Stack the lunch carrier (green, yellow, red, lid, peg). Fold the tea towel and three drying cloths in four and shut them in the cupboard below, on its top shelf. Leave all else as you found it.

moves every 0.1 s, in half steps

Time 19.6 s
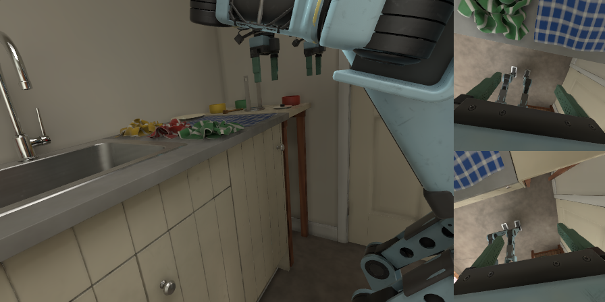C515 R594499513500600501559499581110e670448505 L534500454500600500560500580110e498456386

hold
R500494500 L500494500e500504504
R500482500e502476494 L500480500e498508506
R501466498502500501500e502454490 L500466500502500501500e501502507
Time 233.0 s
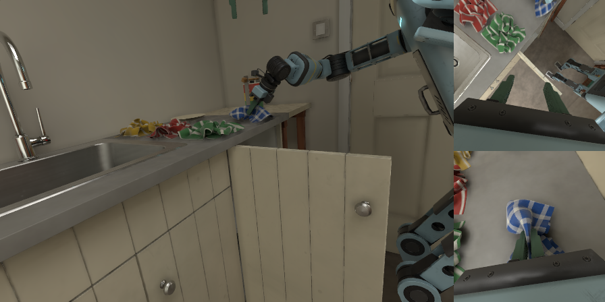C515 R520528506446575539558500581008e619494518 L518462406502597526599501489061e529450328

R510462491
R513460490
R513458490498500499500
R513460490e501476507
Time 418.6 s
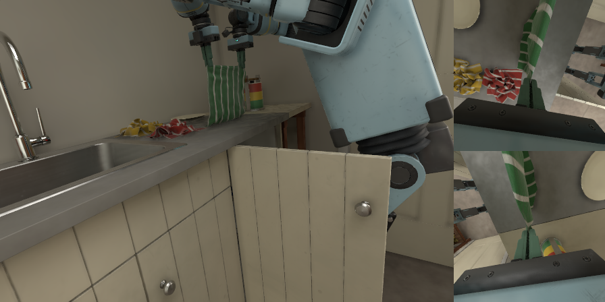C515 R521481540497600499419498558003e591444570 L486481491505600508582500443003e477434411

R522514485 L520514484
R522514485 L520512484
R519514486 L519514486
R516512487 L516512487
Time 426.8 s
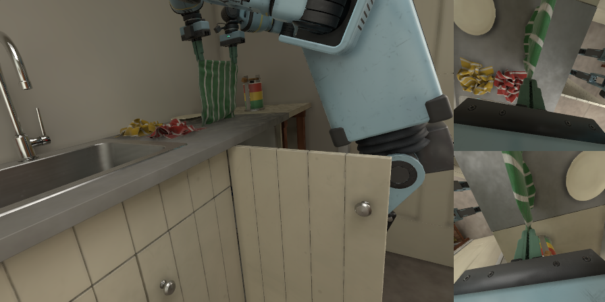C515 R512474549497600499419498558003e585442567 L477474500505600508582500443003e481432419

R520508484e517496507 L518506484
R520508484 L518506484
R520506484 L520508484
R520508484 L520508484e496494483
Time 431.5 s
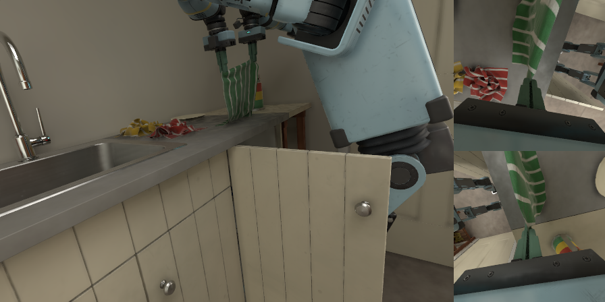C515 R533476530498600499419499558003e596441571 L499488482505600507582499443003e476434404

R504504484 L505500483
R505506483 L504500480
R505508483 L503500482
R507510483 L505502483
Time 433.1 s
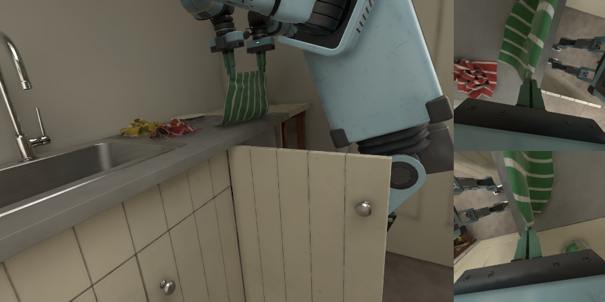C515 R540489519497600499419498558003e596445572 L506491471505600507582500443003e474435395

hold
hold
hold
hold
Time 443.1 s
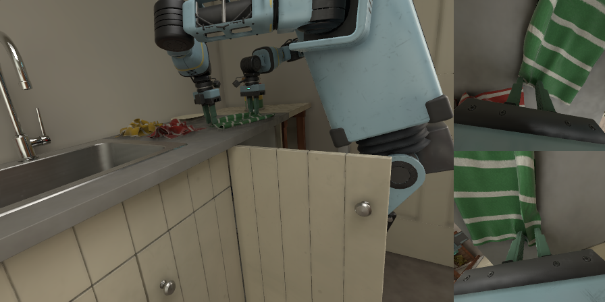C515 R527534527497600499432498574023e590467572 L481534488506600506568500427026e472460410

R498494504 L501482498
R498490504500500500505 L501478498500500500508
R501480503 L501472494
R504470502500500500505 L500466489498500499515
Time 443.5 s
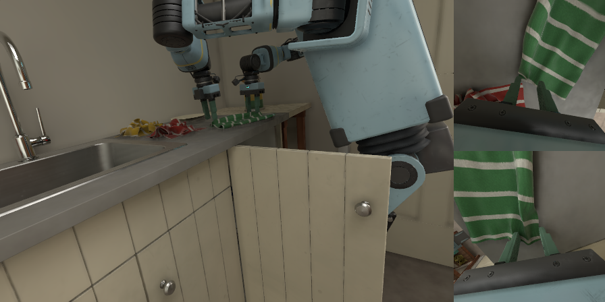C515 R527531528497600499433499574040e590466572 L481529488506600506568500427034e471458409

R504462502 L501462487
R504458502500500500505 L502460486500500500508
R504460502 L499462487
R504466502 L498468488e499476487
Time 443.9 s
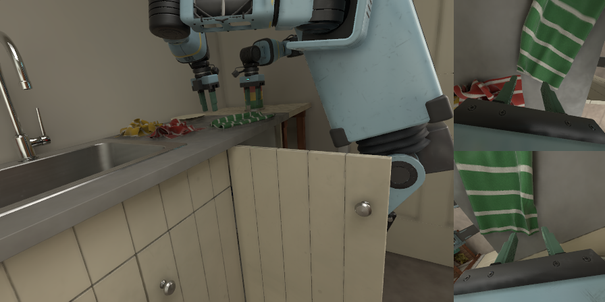C515 R528523528497600499433498574050e592462573 L481521485506600506569500427050e471454405

R502476501e502482501 L499478491e501482492
R502488501 L501488494
R500494500
hold
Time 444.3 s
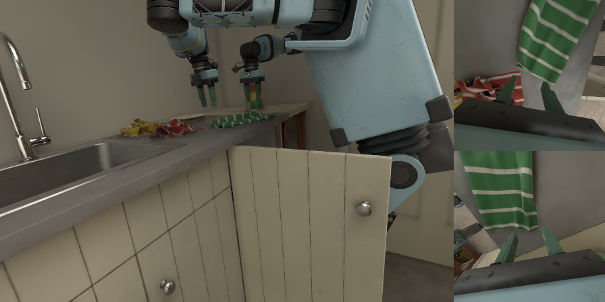C515 R528519528497600499433498574050e592459573 L481518483507600506569500427050e471451404

hold
hold
R498500499500498500500 L504498502500498500500
R494500498500494500500 L506498501500494500500
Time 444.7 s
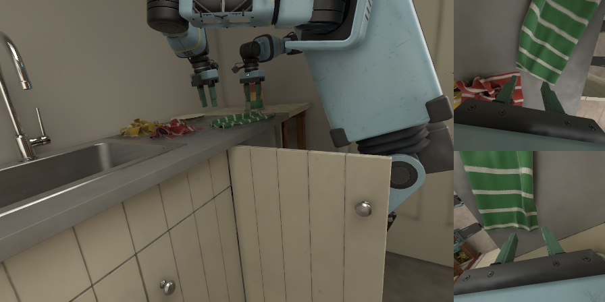C515 R528519528497600499432498573050e592459573 L482518483507600506569500428050e471451404

R490500493498484499500 L516500498502486501500
R484498491496478500500 L523500497502478501500
R481498490496472500500 L529500497503472499500
R479500487496470500500 L533500499503468499500
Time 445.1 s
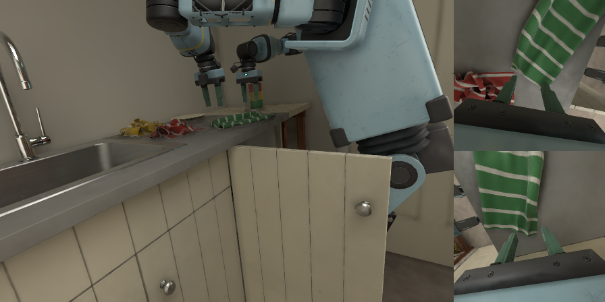C515 R524519526498600496420500559050e589460572 L487518483505599509581501441050e471451403

R477500488496470500500 L534498497504468500500
R477498488496468500500 L534498497504470500500
R479498487496468500500 L531498498503470499500e502486501
R479500487496468500500e480498491 L533500499503468499500
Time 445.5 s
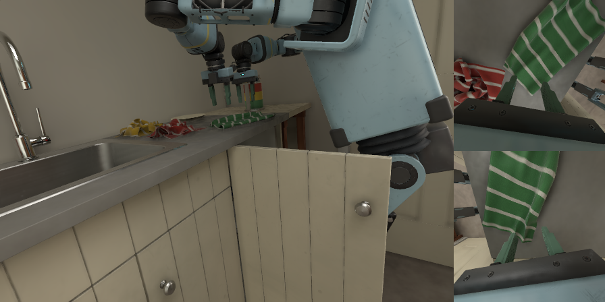C515 R520519523499600492408502539050e585461570 L494517482503599512593502462050e471449403

R479500489497470503500 L534498497503468499500
R479498489497470503500 L534498497503468499500
R479498487496468500500 L534498497503468499500
R479500489496468500500 L532500496503468499500
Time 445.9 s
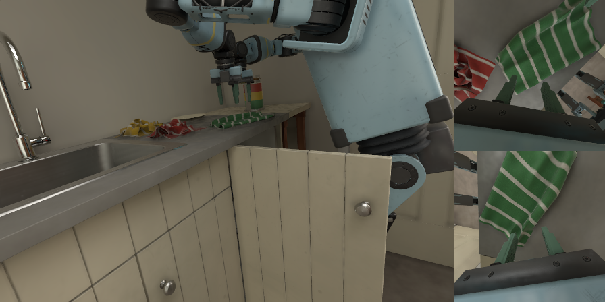C515 R515518520501599489401502515050e580461567 L502517482500599514599502486050e472447404

R477498488496470500500 L532500496504470500500
R479498489496470500500 L534500497504470500500
R479498487496468500500 L534498497503468499500e505486513
R479500487496468500500 L531498498503468499500e508482517
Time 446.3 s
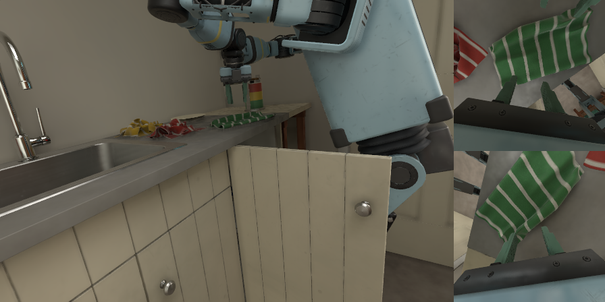C515 R511518518503599487400503494050e575463564 L508517481497599516600502507050e473445406

R479500489496470500500 L531498498503468499500e507488518
R479500489496468500500 L534500497503468499500
R479500489496468500500 L532500496504468500500
R479498489497470501503 L532498496504470500503
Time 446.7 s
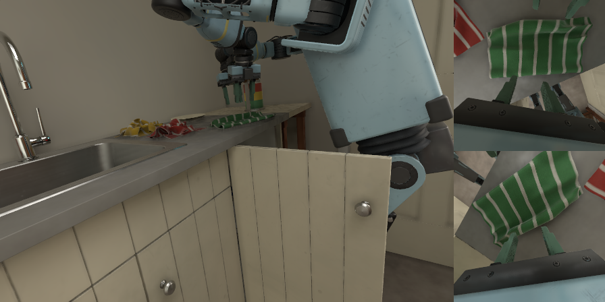C515 R506518515507598484405502468050e570464560 L516516481492598518594501533050e474443411

R482504486497472501500 L529502499503472499500
R487510484496476500500 L523508503503474499500
R497522481496484500500e489508491 L511524511503482499500
R505534478497490501500 L498536519502490501500
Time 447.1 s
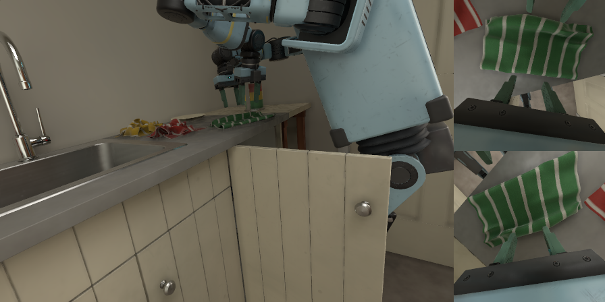C515 R504520512510598483411501454053e566465557 L520519482490598518588500548053e476443416

R510540476498496499500 L491540522
R512540477 L488538523502500501500e502518516
R509530484 L490528518
R506516492 L493514510502500501500
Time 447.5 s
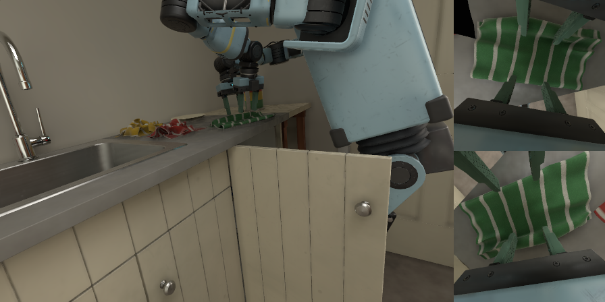C515 R506529507510598483412501452053e566470557 L518527486489598519587500549053e476448420

R502506496 L498506504
hold
L500500500
R500500500
hold
R500502500 L500502500
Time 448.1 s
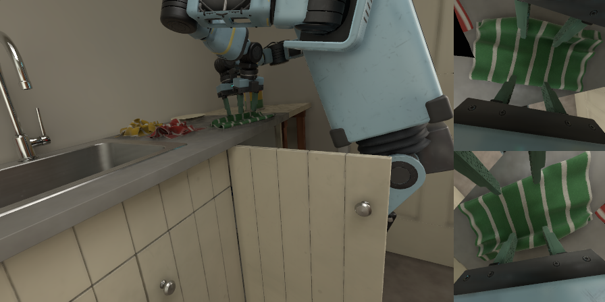C515 R506529507510598483412501453053e566470556 L518527487489597519587500549053e476448420

R500504500500498500500 L500504500
R498510499 L500510500500498500500
R498514499500498500500 L500514500500496500500
R498516499498496499500 L500516500500496500500
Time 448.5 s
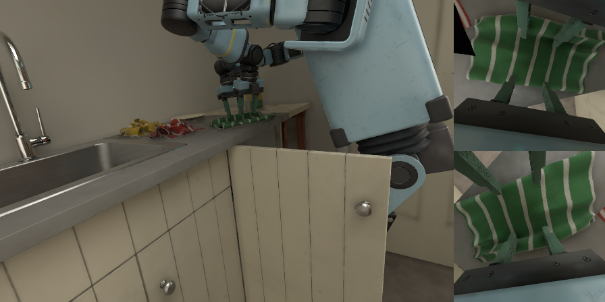C515 R506531507511598483413501451053e566471556 L518530486489597519586500551053e476450421

R498518499500496500500 L500518500500496500500
R496520498500496500500 L500520500500496500500
R496518498500496500500 L500520500
R498518499500496500500 L500518500500496500500
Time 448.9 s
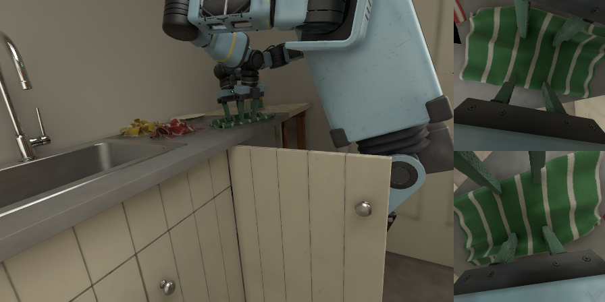C515 R505535506511598483414501448053e565474555 L518534486488598519585500553053e476452422

R498516499500496500497 L498514499
R500514500500498500490 L498510499500498500500
R500514500501500498505 L498506499500498500497
R502514501501500498509 L500504500500500500509
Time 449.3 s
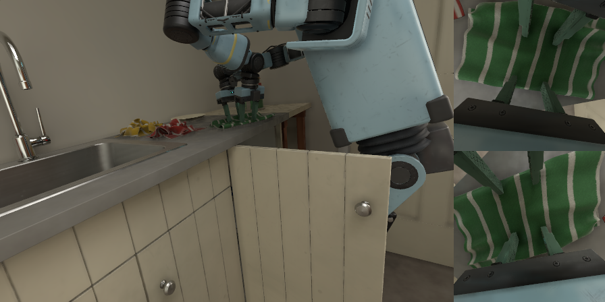C515 R505536506511598483415500447048e565474555 L518536486488597519584500554050e476454422

hold
L499500502
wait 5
L497500501
hold
L497500501
hold
hold
hold
R503510503 L497502501
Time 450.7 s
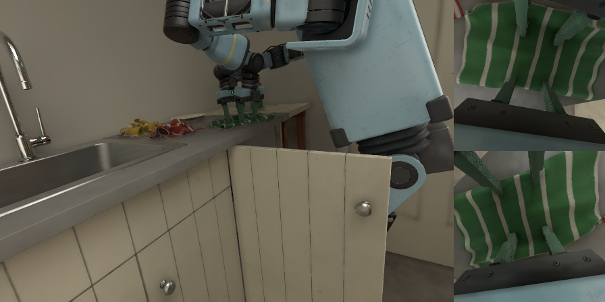C515 R504536506510598483415500447053e565474555 L518536486488597519584500554052e476454422

R503508503 L497504501
R501506503 L499506502
L499504502
L499504502
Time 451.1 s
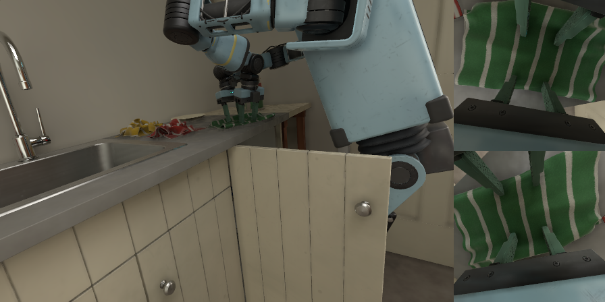C515 R504536506511598483415500447052e564474555 L517537487488597519584500554052e476455422

L499504502
L499506502
R501506503501500498490 L499506502500500500490
R501506503501500498490 L499506502500500500490
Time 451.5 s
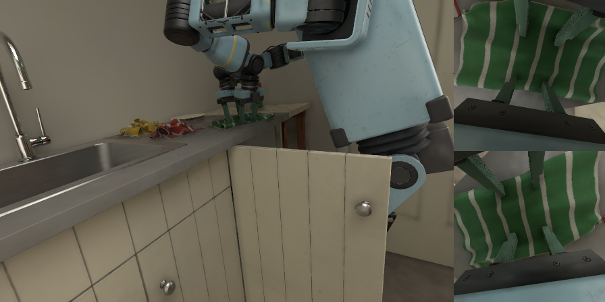C515 R504536506511598483415500447048e564474555 L517537487488597519584500554044e476455422

R502506501501500498496
R502506501501500498503 L498506499498500499503
R502506501501500498492 L498506499500500500496
R502506501501500498490
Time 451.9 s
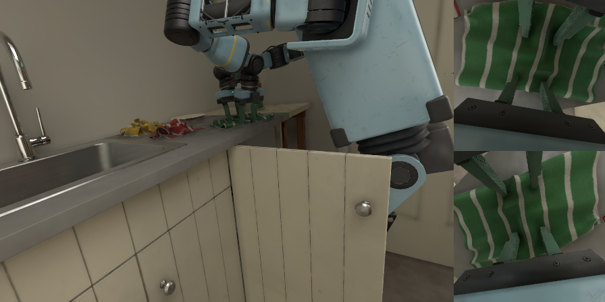C515 R504536506511598483415500447038e564474554 L517537487488597519584500554044e476455422

hold
R502506501500500500504
R502506501500500500496 L500506500498500499490
L500506500498500499490
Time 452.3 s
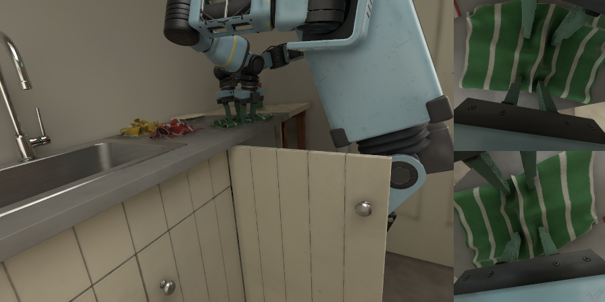C515 R505536506511598483415500447032e565474555 L517537487488597519584500554029e476455422

L498506499500500500504
hold
R502504501501500498490 L500506500500500500490
R502506501501500498490 L500506500498498499490
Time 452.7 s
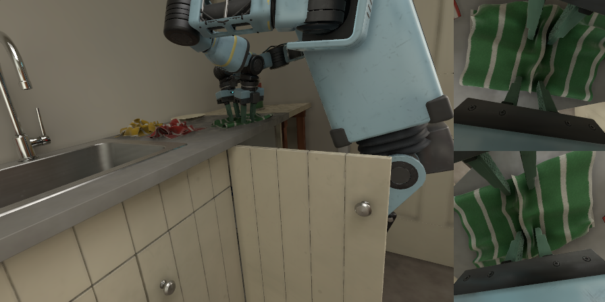C515 R505536506511598483415500447022e565474555 L517537487488597519584500554025e476455422

R500506500499500497504
L499506497500500500503
R502506501500502500490 L499506497500500500495
R502506501500502500490
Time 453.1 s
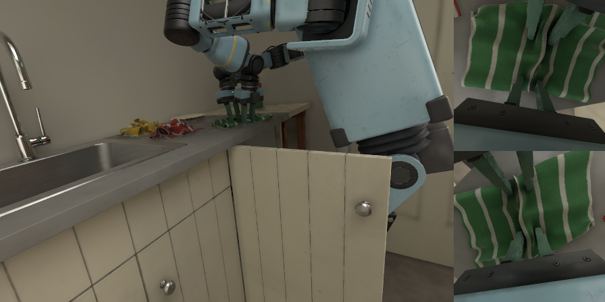C515 R505536506511598483415500447026e565474555 L517537487488597519584500554026e476456422

R500506500501500498500 L500506500
R500506500501500498503
R502506501501500498496 L500506500500500500492
hold
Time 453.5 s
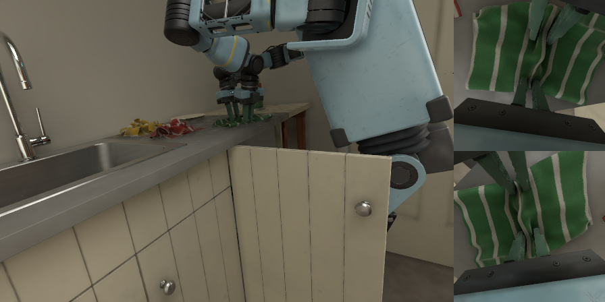C515 R505536506511598483415500447017e564474554 L517537487487597519584500555011e476456422

R501504503
R501506503
R501506503500500500494 L501506498498500499496
R501506503500500500494
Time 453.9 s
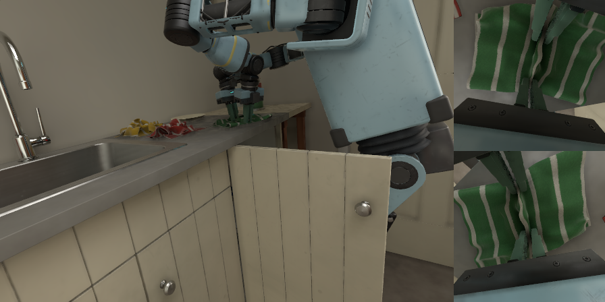C515 R504536506511598483415500447011e564474554 L517537487487597519584500554006e476456422

hold
hold
R501506503501500498495
hold
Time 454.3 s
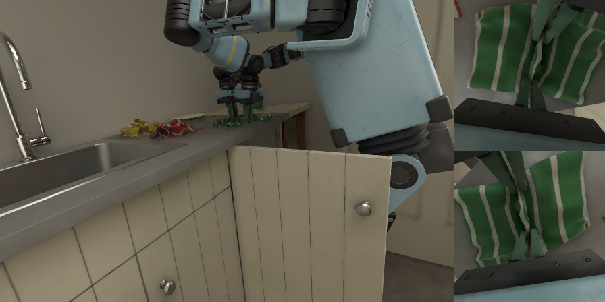C515 R504536506511598483415500447008e564474554 L517537487487597519584500554006e476456423

hold
hold
L500508500
hold
L501506498
hold
hold
hold
R501504503
hold
R502506501
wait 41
R502502501 L501504498
R500498500 L499500497
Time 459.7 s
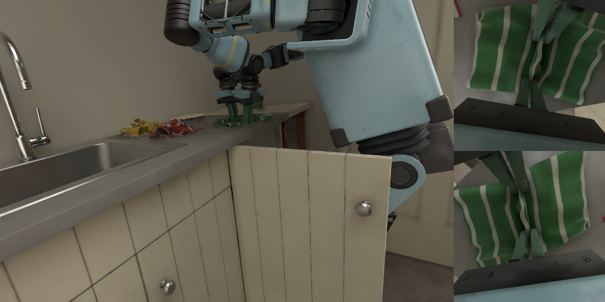C515 R505535506512598483415501447008e564474554 L517537487488597519584500554006e476456422

R499488497 L499488497
R495476496498498499500 L498474495
R494466493 L498466495500498500495
R494464493498498499500 L499464493
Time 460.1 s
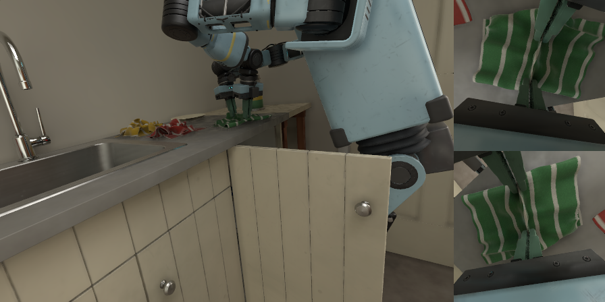C515 R504530505512598482416500446004e564472554 L517531486487597519583500555004e476453421

R497466492 L499464493500498500500
R494466493498498499500 L499462493
R495464491498496499500 L496464494498498499500
R491466490500496500500 L494464493498496499500e498474484
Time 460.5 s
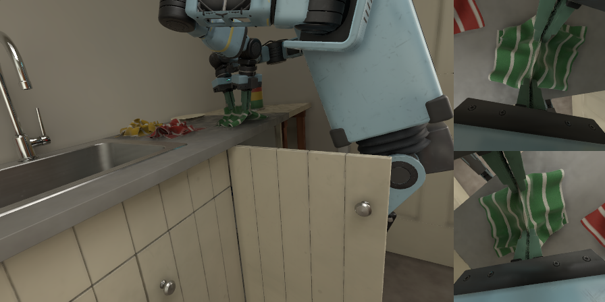C515 R503522503513597481417500444004e562469553 L516523485487598518583500556004e475448418

R487468486500496500500 L489468489500494500500e498474480
R483470484500494500500 L487470486500494500500
R480472481500494500500 L486472483500494500500
R480472481500494500500 L484472482500494500500
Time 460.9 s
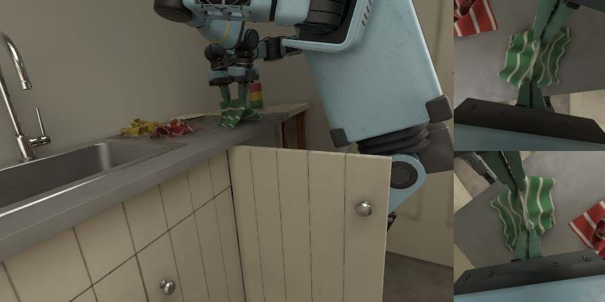C515 R499515500514597482420500440004e558465549 L513516481486597518580500560004e475443413

R478472480500494500500 L481472483500494500500
R477472482500494500500e479478474 L483472484500494500500
R477472482500494500500 L483472484500494500500
R478472480500494500500 L484472482498494499500
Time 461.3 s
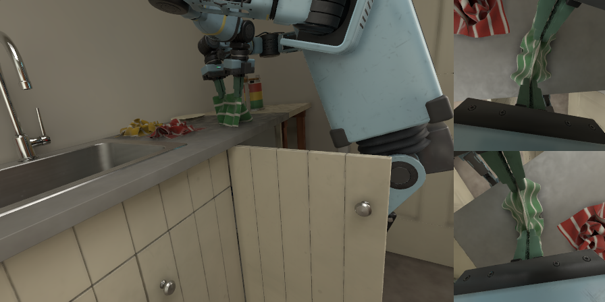C515 R494509495515597483423500437004e554461543 L509510478486597517577500564004e474440407

R478472480500492500500 L482472481500494500500
R478474480500492500500 L481474483500492500500
R480476481500494500500 L485476485500492500500
R483478484500496500500 L486478487
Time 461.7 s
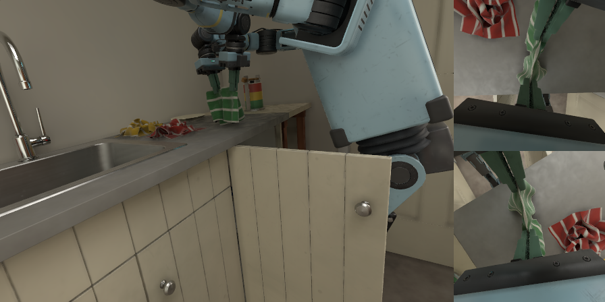C515 R490503491516597483426501433004e550458536 L505504474485597516574500567004e474438401

R487484490 L491484492500496500500e502490486
R492492494499498502500 L495492496e503488493
L499498497
R499500502
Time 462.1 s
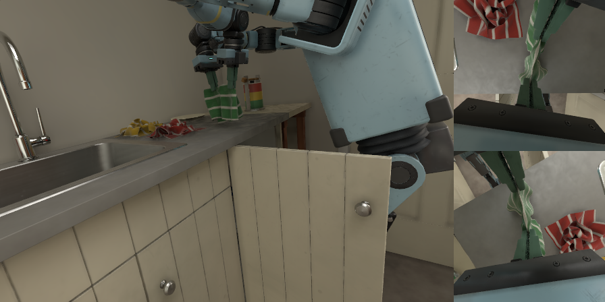C515 R488502490515597483427500432004e548457533 L504503473485597516573500568004e474436398

hold
hold
hold
hold
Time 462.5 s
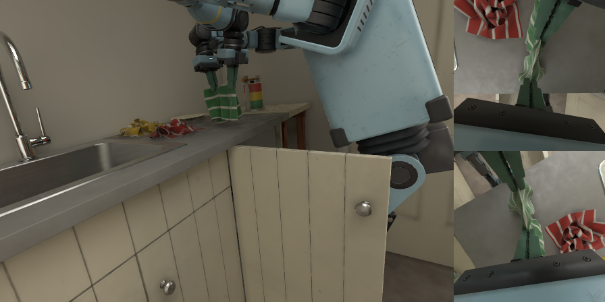C515 R488502490515597483427500432004e548457533 L504503473485597516573500568004e474436398

hold
hold
hold
hold
